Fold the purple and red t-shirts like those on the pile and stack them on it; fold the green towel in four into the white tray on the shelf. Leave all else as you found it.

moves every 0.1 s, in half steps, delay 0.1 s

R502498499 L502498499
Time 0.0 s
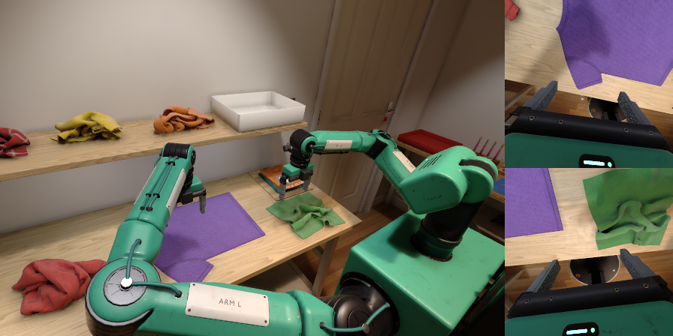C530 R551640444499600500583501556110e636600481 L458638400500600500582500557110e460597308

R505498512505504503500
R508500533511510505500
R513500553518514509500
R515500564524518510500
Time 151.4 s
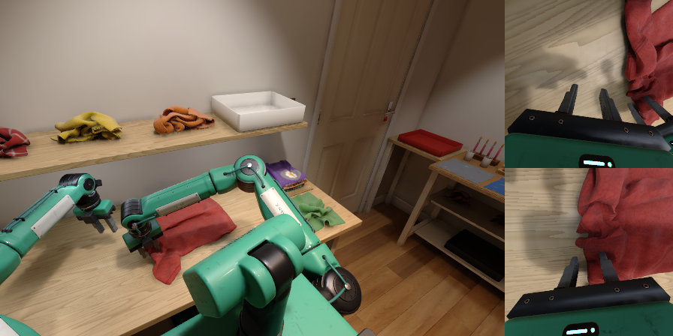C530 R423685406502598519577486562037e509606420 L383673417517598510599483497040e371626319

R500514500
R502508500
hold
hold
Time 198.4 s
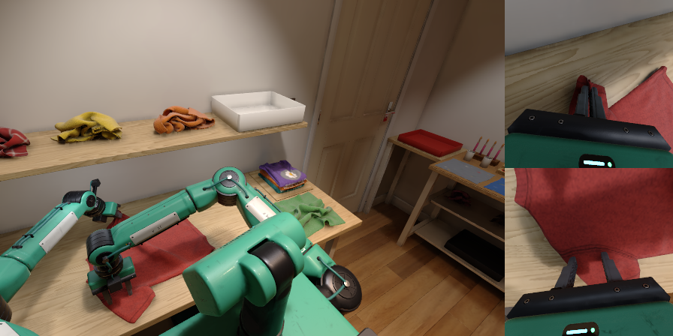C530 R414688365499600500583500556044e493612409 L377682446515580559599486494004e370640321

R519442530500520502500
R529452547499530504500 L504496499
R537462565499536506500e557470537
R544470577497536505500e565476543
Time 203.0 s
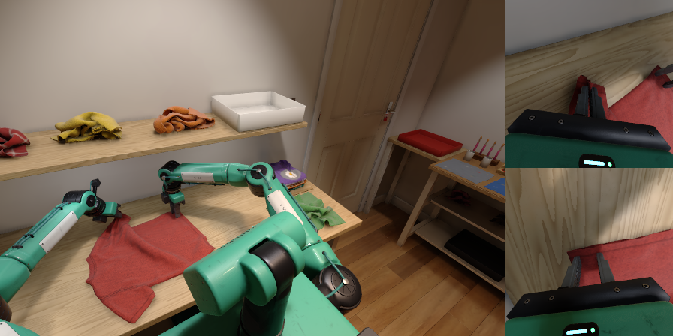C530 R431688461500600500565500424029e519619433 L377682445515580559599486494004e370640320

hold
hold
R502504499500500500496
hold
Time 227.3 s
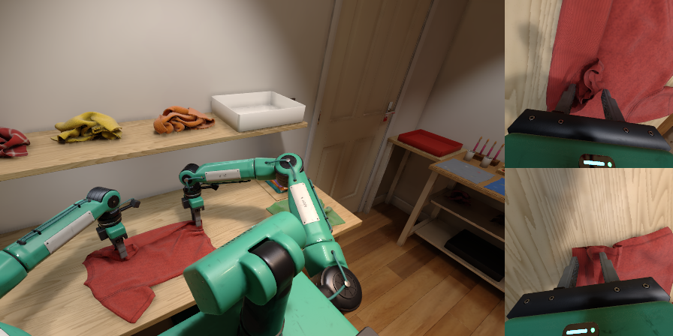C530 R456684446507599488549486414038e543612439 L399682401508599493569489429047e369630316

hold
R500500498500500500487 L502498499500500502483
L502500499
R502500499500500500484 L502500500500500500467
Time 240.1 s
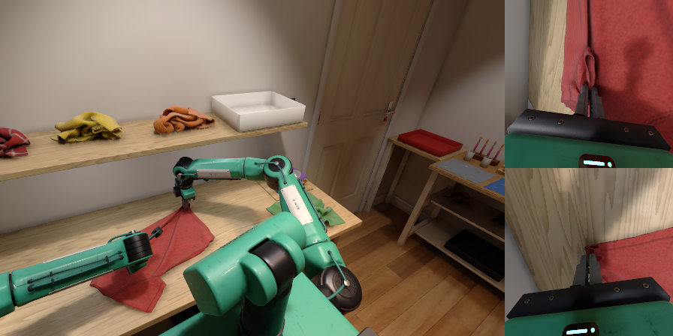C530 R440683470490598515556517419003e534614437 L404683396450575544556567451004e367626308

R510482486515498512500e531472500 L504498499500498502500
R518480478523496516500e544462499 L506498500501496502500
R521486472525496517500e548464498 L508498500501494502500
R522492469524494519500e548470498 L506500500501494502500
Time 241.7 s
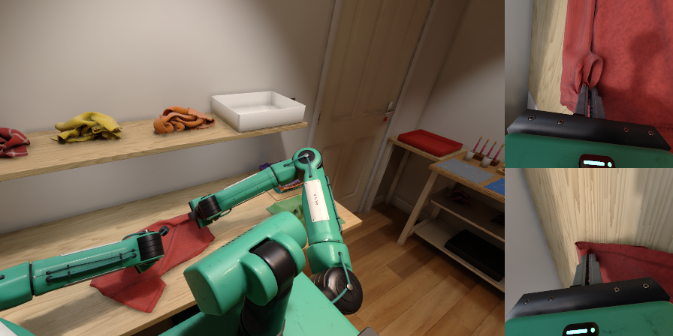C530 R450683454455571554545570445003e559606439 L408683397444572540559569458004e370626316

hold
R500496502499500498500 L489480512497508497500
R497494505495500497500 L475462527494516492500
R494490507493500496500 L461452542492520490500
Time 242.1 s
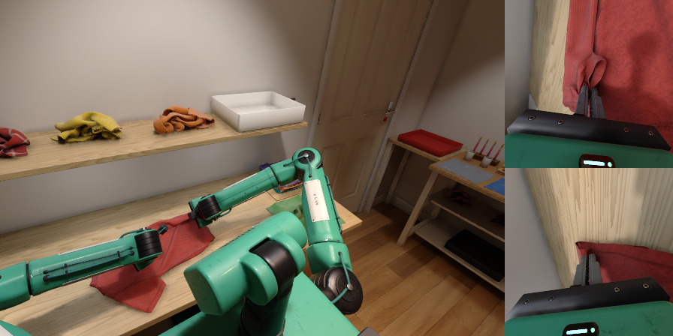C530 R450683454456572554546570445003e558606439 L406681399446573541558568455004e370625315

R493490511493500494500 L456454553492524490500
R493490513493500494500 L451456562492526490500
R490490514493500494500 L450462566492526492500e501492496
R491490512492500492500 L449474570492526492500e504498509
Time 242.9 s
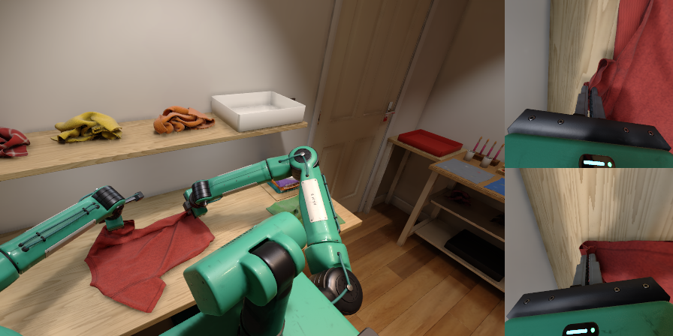C530 R446680460463581545552558437003e555604437 L385671425471585545546553429004e369624312

R494496507495500497500e484500498 L469516550497512497500
R498498500498500500500 L491516512500502500500
R503498495503500503500 L514512477503492503500
R509500490507500504500 L528508454507486506500e490494475
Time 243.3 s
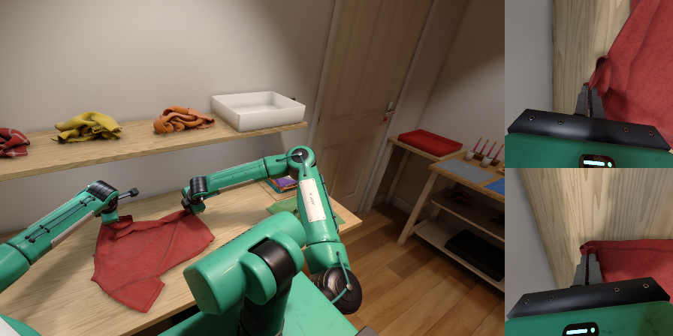C530 R445680461465583543553555436003e552603437 L379674432475586544543551425004e371627318

R511500490507500506500 L537506445509484506500e489492470
R509502488507500506500 L537504443509484506500e489494470
R509502488509500506500 L537506443509484506500e492496475
R510502486509500506500 L535508443509484506500
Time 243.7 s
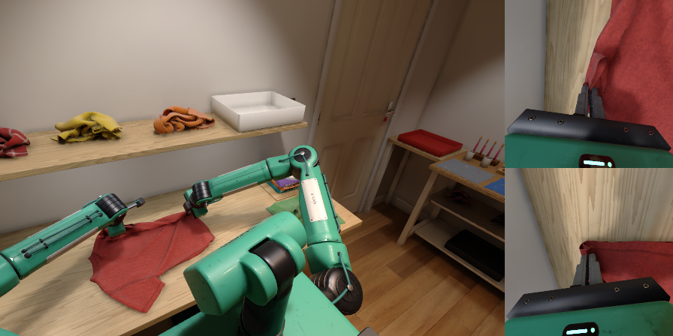C530 R446680459462579547551561439003e554603437 L387675421466582546548557434004e368626312

R512502486507500506500 L537510443509484506500
R511502488505500505500 L537514445508484508500
R511504488505500505500 L537518445508484508500
R512506485507500506500 L535520445508486508500
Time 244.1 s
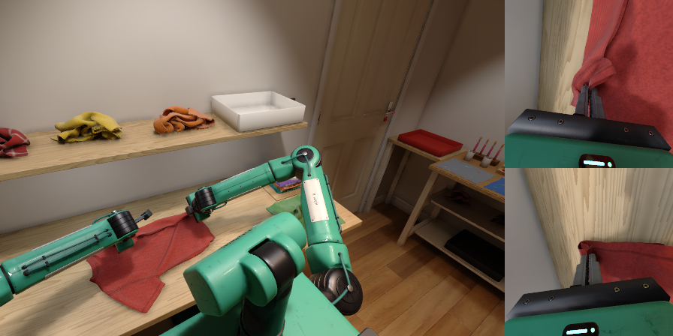C530 R448681457458575551548566442003e557603437 L394678410456577547552564444004e367626308

R512506485507500506500 L534520447508488508500
R510506484505500505500 L533520453506490508500
R510506486505500503500e500502502 L526516463505492505500e502502509
R506504491 L516508479
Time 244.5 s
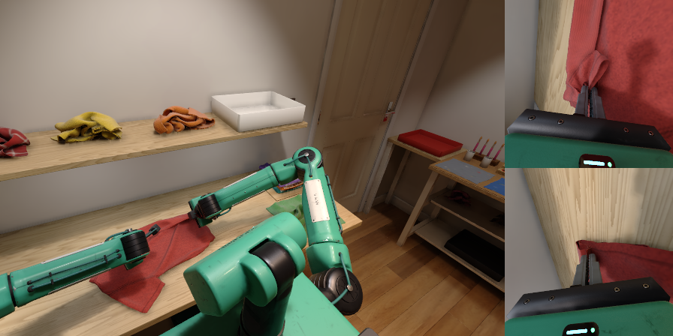C530 R451683454455571554545570445003e559604438 L401682400448571548553570452004e366628307

L506500491
hold
hold
hold
hold
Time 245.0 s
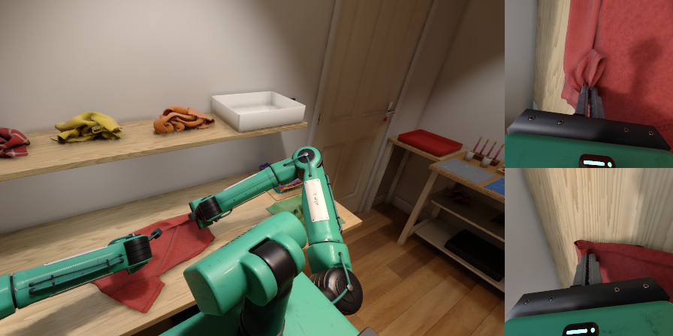C530 R451683453455571555545571445003e558604438 L402683398448571547553571453004e367628308

R502498499500500502512 L500498498500500500511
hold
R502498499500500500500
hold
hold
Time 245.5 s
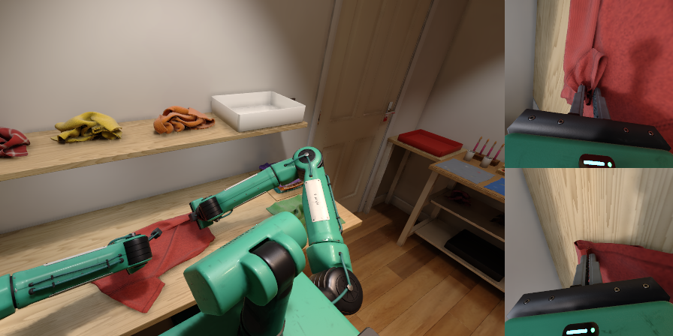C530 R451683453455571555545571445003e559604438 L402683398448571547553571453015e367628308

hold
hold
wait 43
R506496493 L508496494
R515488483 L517488484
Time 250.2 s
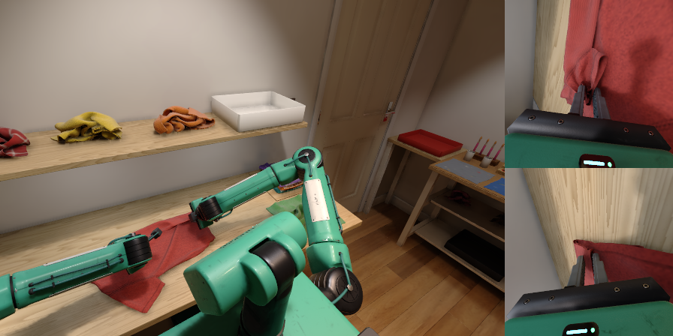C530 R451683453455571555545571445015e559604438 L402683398448571547553571453015e367628308

R523478473499500498504 L527478474497498497504
R528472464493500494500 L535472468492494492500
R528470462486500488507 L540472465487492486504
R526470461483500485500e511466482 L542472463484490481500
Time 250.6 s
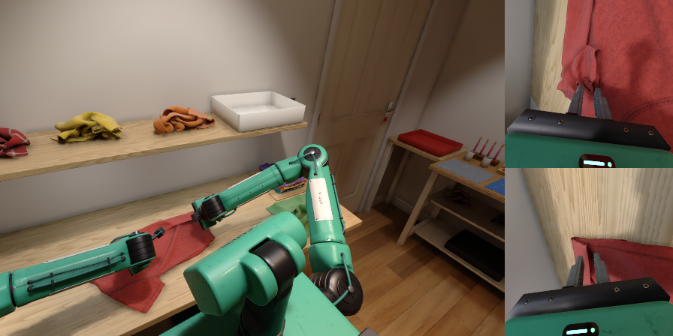C530 R456679447457574552547568443023e562601437 L408679392449575543557567452023e367625308

R523470465481500485500e509468482 L542470465483490479500
R520472470483500485500 L537472470485490480500
R514478479486500490500 L526478480487492484500
R507488489 L513488491
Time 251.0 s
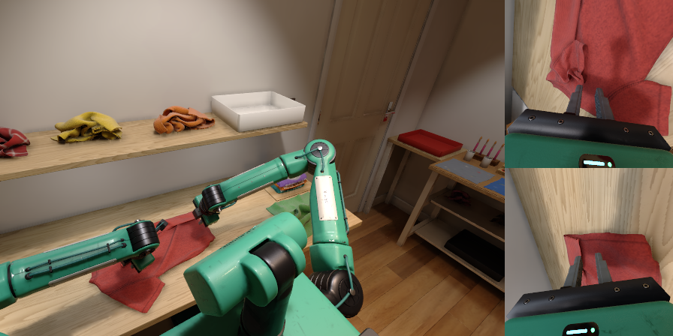C530 R460673440465584542553555436023e565595433 L416673386458585532569552450023e368622309

R503496497499500498503 L505496497499498498503
L500498498500500500500
L500498498
hold
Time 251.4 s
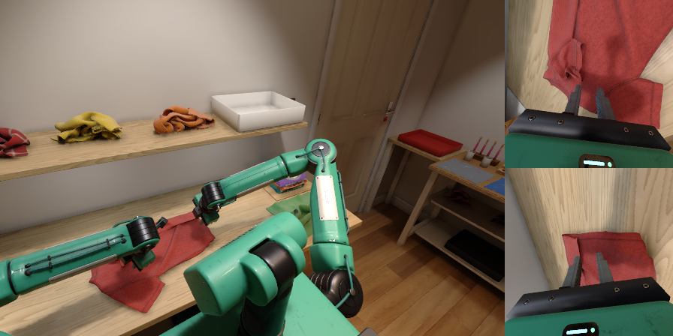C530 R461673440467585541554553435026e565594433 L417673385460587529570550450026e369621310

hold
R501498496501492496500 L504498493501492496500
R502496490502482492500 L508496485500484492500
R503496486503476488500 L511496480501478488500e500496498
R504496484502472484503 L514496479502476486503
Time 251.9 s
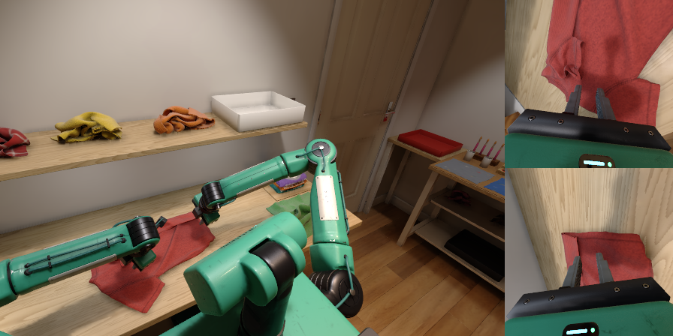C530 R461673439467586540560552438026e566594433 L417672384461588527574548454026e369621310

R504496484503468482500 L514496477502476486500
R504496484504468484500 L512498476500474484500
R504498483504468484500 L514498477500474484500
R505498481502468484500e494496499 L514498477502474484500
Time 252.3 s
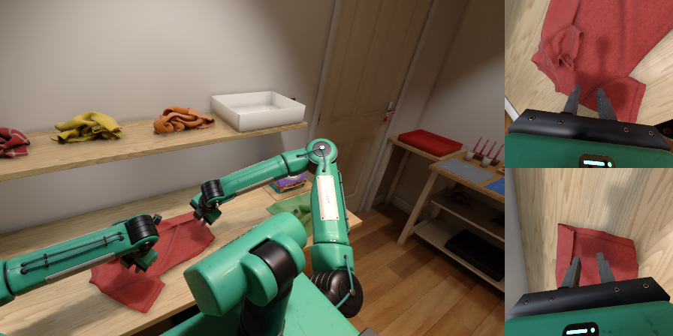C530 R461672436468588535577545455029e566594433 L420672380466591522586540468029e368621308

R506498483502470484500 L514498477502474486500
R506498483504470484503 L514498479502474486500
R506500483504468484500 L516500479502474486503
R507500481504468484500 L516500479502474484500
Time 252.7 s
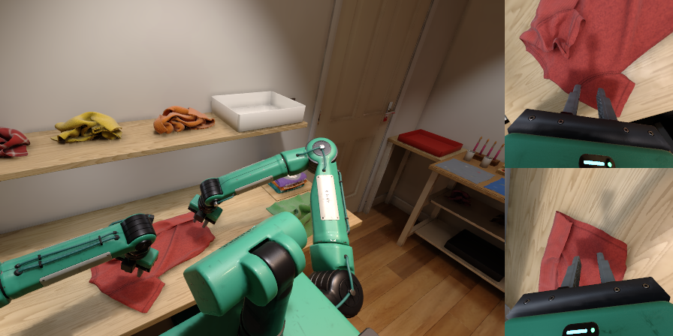C530 R462672433472591530590536475032e565593432 L423672375472595517594530486029e368622307

R507498481504470484500 L516500479502476486500
R507498481508470485500 L513500481503476488500
R506500483511470488500 L513500481505476489500
R508502484513468491500e495494495 L513502481506474491500
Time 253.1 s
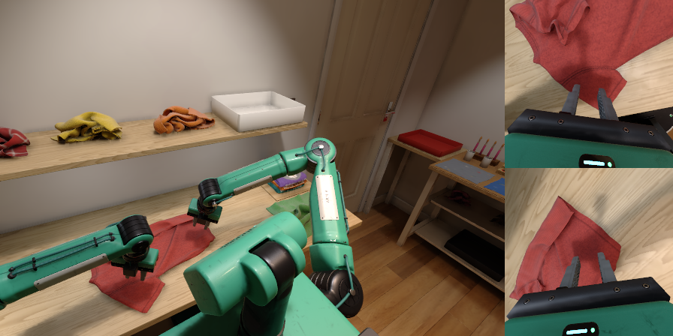C530 R464672429475593528596526497032e564593432 L426672371479597514598521504032e367623304

R506504483512468493500e497492495 L515504481506474493500
R508504484512468493500 L515506483506476493500
R509506482515470491500 L513508483508476492500
R507508481515470491503 L513510483508474492500
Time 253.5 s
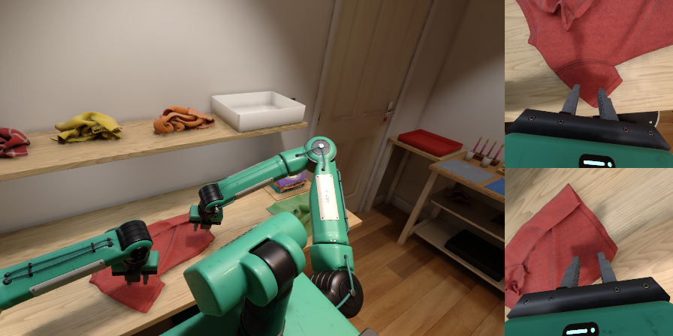C530 R465673426474592530596519522032e564592431 L429673368482597515596514523032e366624303

R507510479513468491500 L513510483506474491500
R509510480513468491500 L513512483506476493500e498502491
R509512482514470493500 L513514483508476494500
R509512480514470493500 L513514483508476494500
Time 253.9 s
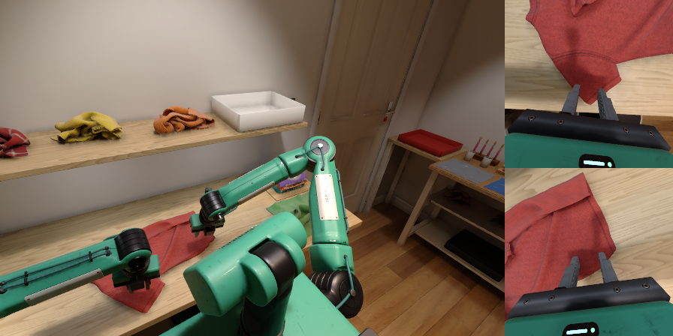C530 R466676422473590534589510545035e563591431 L431676364485597518591507541032e365625300

R509512482510472492500 L512512485506478493500
R506510485508478494500e492496498 L511510488503482495500
R504504491505486497500 L506506493503490497500
R503500495
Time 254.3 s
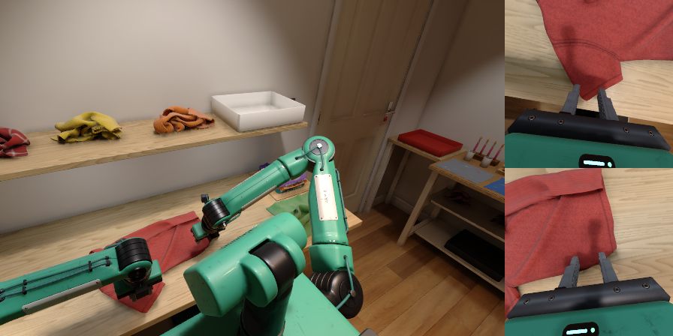C530 R468678418471589536579501562035e562591431 L433679361486597520583501555032e365626299

hold
L502498499
hold
R498502500 L502504500
R494508499 L500510502
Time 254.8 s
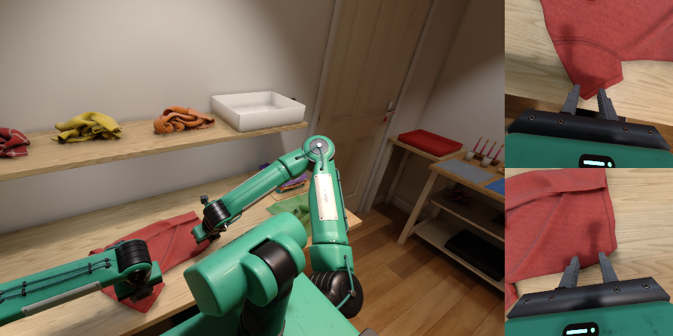C530 R468679418470588536577500564035e562590430 L433679361486597520583500556032e364626299

R492514498 L499516504
R492516500 L499518504500500500497
R496516501 L501520502
R498518500 L501520502
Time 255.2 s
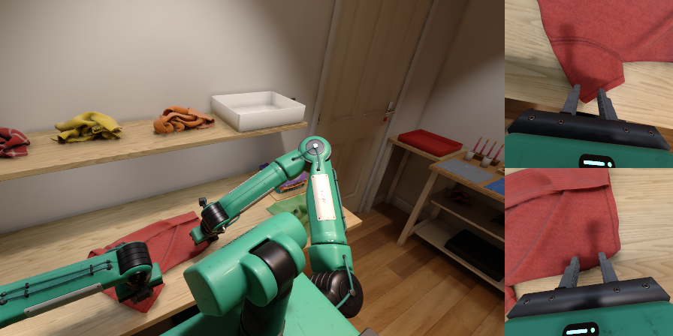C530 R466681418470588536577500564035e559592431 L433683362486597520583500556029e364628299

R499520498 L502520500
R499520498 L502518499
R500518498 L502516499
R502514499500500500497 L502514499
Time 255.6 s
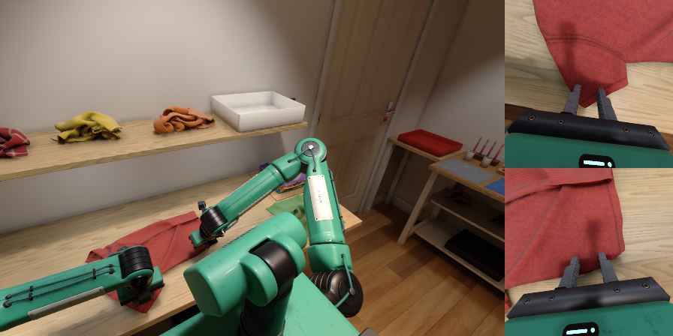C530 R465686418470588536577500564035e557594432 L433687362486597520583500556029e364631300

R502508499500500500508
hold
hold
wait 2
R500504500500500500493 L500504500500498500495
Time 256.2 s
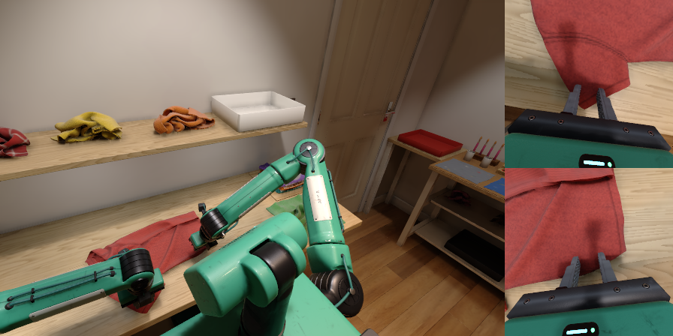C530 R465687418470588536577500563033e556595433 L433688362486597520583500556029e364632300

hold
hold
hold
R502504500500500498495 L500504498500500500495
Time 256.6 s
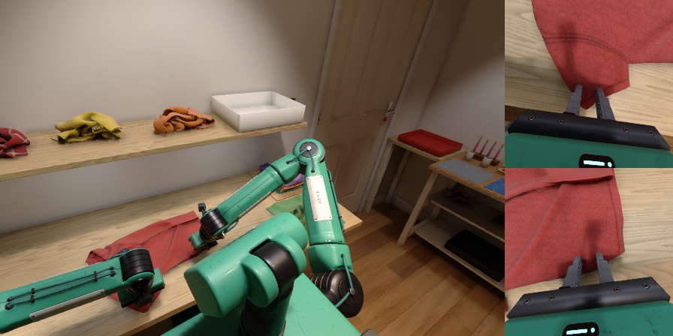C530 R465687418470588537577500563026e556595433 L433688362486597520582500557025e364632300

hold
hold
hold
R502504500498500500494 L500504500498500500495
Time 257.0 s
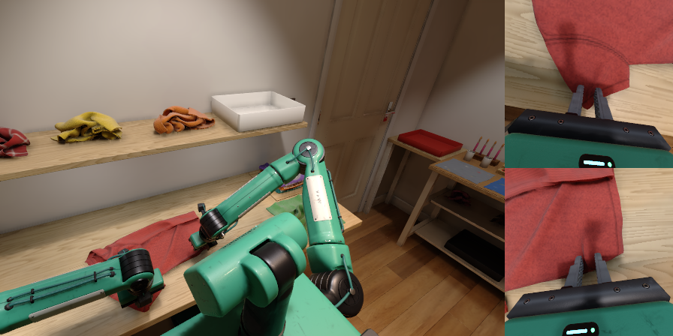C530 R465687418470588537577500564022e556595433 L433688362486597521582500557020e364632300

hold
hold
R502504499500500500500
R502504499500500500494 L500504498500500500496
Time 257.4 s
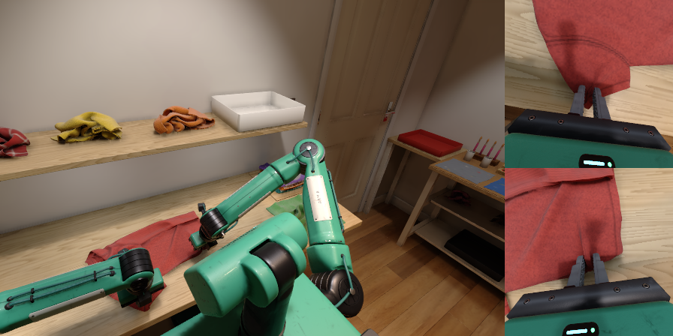C530 R465687418470588536577500564016e556595433 L433688362486597520582500557015e364632300

hold
hold
hold
R500504500500500500495 L502504500500500500494
R500504500500500500495 L502504500500500500494
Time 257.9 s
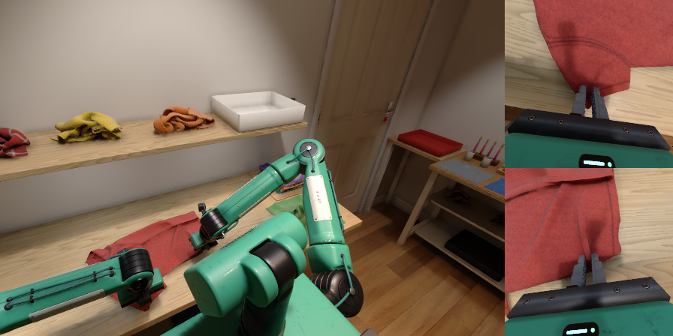C530 R465687418470588536577500564011e556595433 L433688362487597520583500557011e364632300

hold
hold
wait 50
R502494499497502497500 L501498496496500499500
R503484497493502494500e504488493 L501490494495500497500
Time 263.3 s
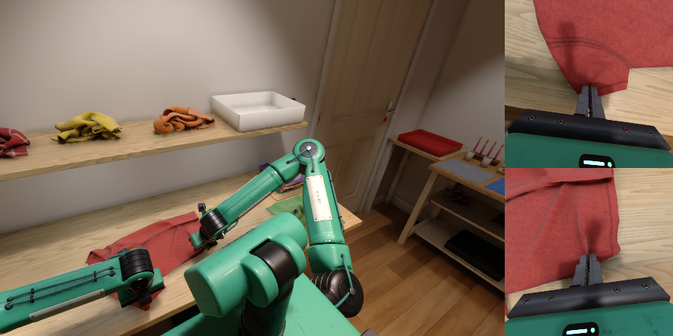C530 R465687418470588537577500563004e556595433 L433688362487597520583500556003e364632300

R507474489488504491500e506484491 L501484490491502494500
R511470482484506490500 L502482484489504493500
R517476475485506488500 L505486481487504493500
R522484471485506488500 L505490481487506493500
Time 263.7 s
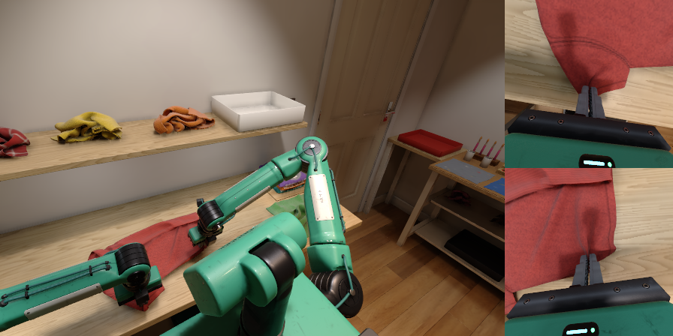C530 R467682415477593529579500561004e557592431 L433686360491599514584500555003e364631299

R523490467485506488500 L505494479487506493500
R521492466486506490500 L505496479489506493500
R521496468489506493500 L505498481491504494500e499498489
R517498473491504494500 L504498484493504496500
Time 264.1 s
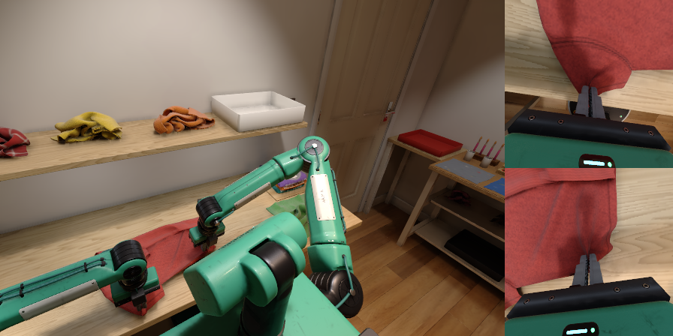C530 R471680409486597520582500557004e558591431 L434685356497600505586500551003e363631297

R510498484
hold
hold
hold
R502496500493502494500 L497486503497496497500
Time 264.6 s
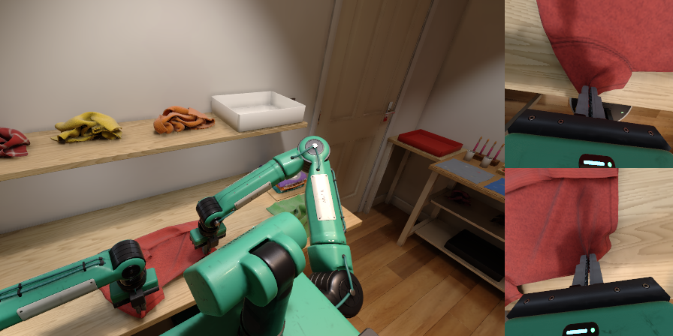C530 R473680406488598517582500557004e558591431 L434685354498600503586500550003e363631296

R499494504484502490500e496510507 L493474511493494496500
R498492508479504486500 L486466521491492496500
R498492508475504483500 L485466527489492493500
R496494509473504483500 L482468530486490490500
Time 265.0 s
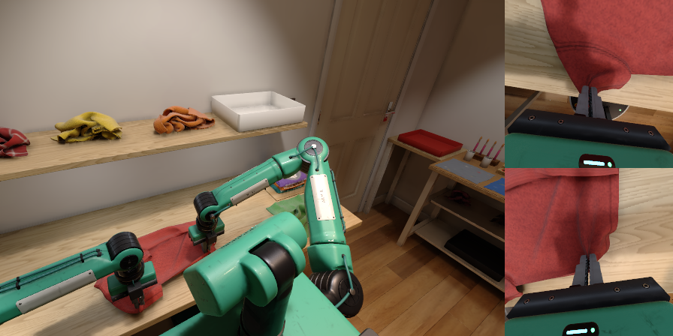C530 R472679407495600508583500555004e558593432 L432680357501600499585500553003e363629296

R493496511473504483500 L479474534484490490500
R493498513473504483500 L476478539484490490500
R493498513473504483500 L473482543485490488500
R492496515473504485500 L470486544483488487500
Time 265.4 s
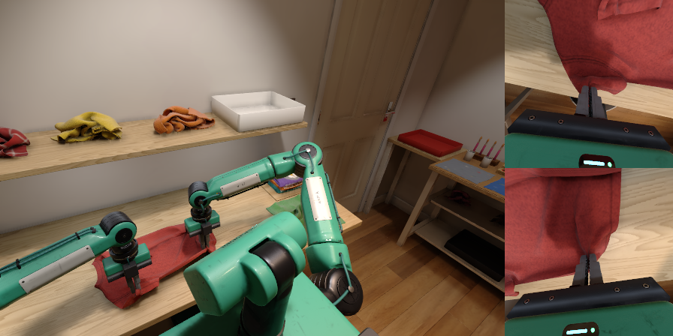C530 R471678409507599488585500553004e555600436 L428675364509599488581500559003e364628300

R492496515473504485500e473530510 L470490546483488487500
R492500515473504485500 L469494548483490485500
R492502515475504483500 L469498548484490483500
R490504516475504485500 L470502546482490483500e511510538
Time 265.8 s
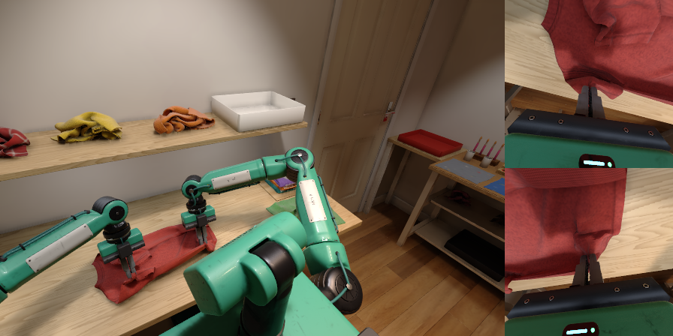C530 R469678413518593469586501550004e550606438 L421673374520595477575500566003e366630306

R490506514475504485500 L470502546481490485500
R492508515473504485500 L472502545483490485500
R492508515473504485500 L473506543484490483500
R492510515473504485500 L473514541484490481500
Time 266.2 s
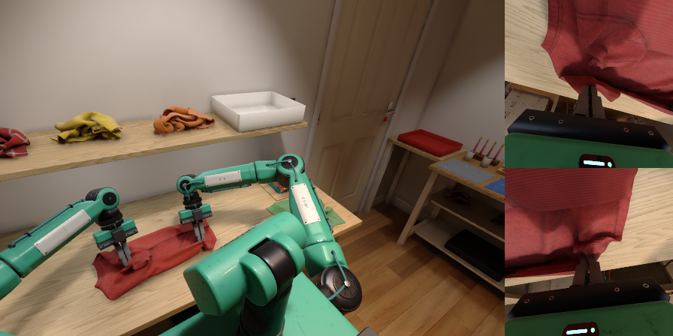C530 R467680416527583451588500548004e543614440 L414673384534588467570500571003e368633314

R493510513473504485500e467542502 L476516537484490481500
R495510511476504488500e469536500 L480518530486492484500
R496508509480504489500 L486516523488494489500
L493510513493496494500
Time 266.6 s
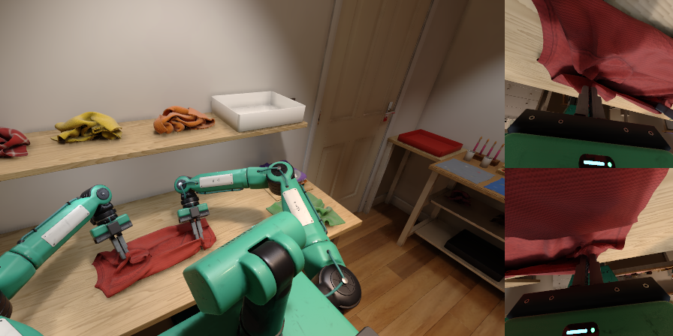C530 R465682420533567434589500545004e536624441 L408677392549577459565500576003e372639323

R500502500 L499502504
R502498499500500500500
R502498499
hold
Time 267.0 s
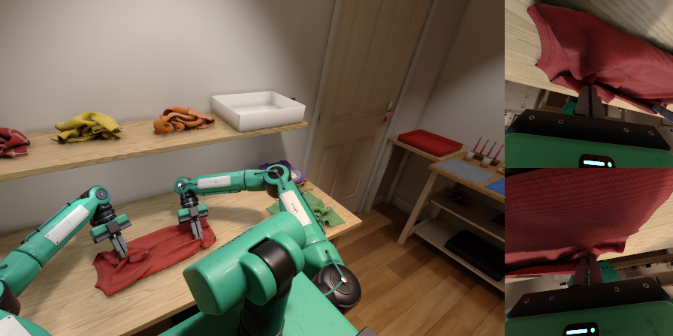C530 R465683420534564432589500545004e535625441 L407678393550575458564500577003e372639324

hold
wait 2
R500498502 L499498506
R499498504498500500500 L495498511500498500500
R499500506 L494500517
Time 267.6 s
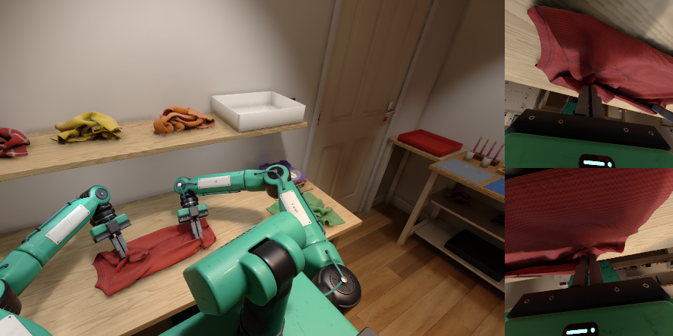C530 R464683420534564431590500545004e535625441 L407678394550576458564500577003e372639325

R497500505498500500500 L493502519499496498500
R496498507498500500500 L493500521
R496498507496500499500 L493500521
R499498506 L493500519500498500500
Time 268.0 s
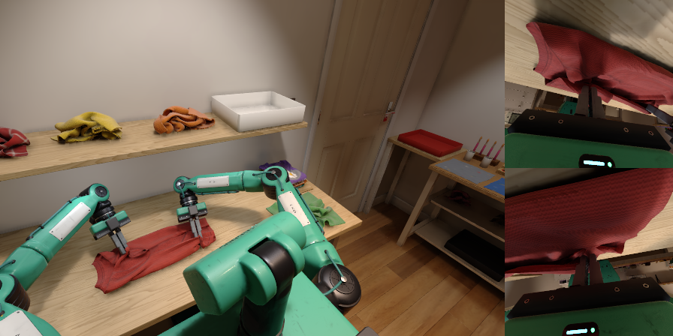C530 R463683422535563430590500545004e533627440 L405679399552574459562500578003e374640328

R499498504 L494500515
R500498502 L498498508500498500500
hold
hold
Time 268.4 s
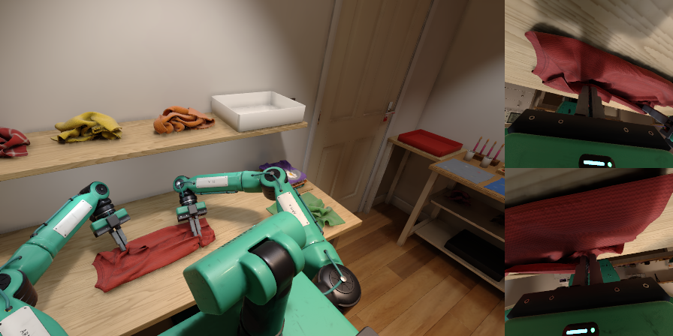C530 R463683423535562430589500545004e532628440 L404679402553574459561500579003e376641331

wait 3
R502498499500500500518 L500498498500500500519
hold
hold
R500498500
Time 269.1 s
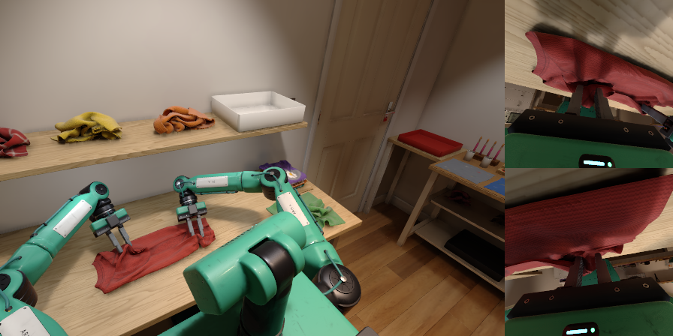C530 R463683423535562430589500545022e532628440 L404679402553574459561500579022e376641331

hold
hold
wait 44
R502498500500500500503 L500498500502500500503
R496488509505502503500 L494490507505500503500
